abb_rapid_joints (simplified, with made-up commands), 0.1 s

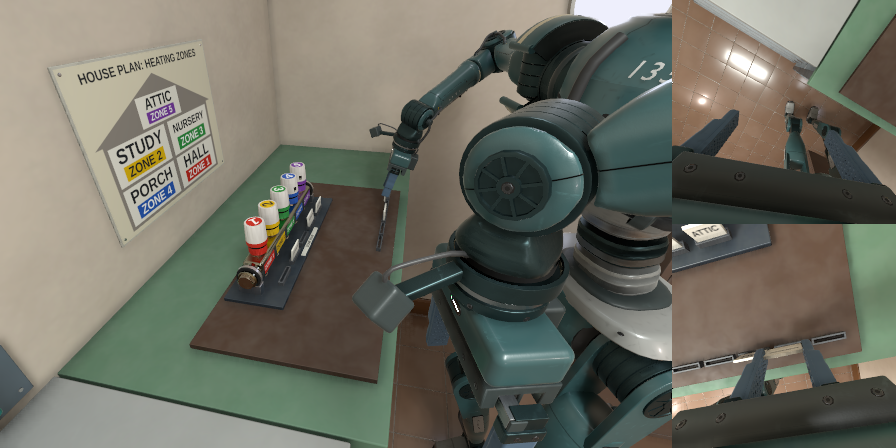R joints 85 104 -116 133 -125 58 -125, 286 -416 79, 26 -8 -96, -27 -96 0, 45. L joints -32 130 28 123 -67 64 -132, 369 270 236, 0 0 -100, 0 -100 0, 110. Torso joints 491. Base. Camera 488 437 520, -6 -84 -54, -100 7 0
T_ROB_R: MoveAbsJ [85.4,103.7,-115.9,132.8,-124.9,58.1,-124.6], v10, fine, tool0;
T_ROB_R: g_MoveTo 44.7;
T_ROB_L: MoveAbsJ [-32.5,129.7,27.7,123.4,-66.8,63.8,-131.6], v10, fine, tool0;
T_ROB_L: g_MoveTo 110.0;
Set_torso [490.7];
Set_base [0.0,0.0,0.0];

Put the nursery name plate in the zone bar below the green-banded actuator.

T_ROB_R: MoveAbsJ [86.8,95.9,-113.0,131.9,-122.7,62.1,-119.1], v400, fine, tool0;
T_ROB_R: g_MoveTo 35.1;
T_ROB_L: MoveAbsJ [-32.6,129.7,27.7,123.3,-66.7,63.8,-131.6], v10, fine, tool0;
Set_base [0.0,-0.1,0.0];
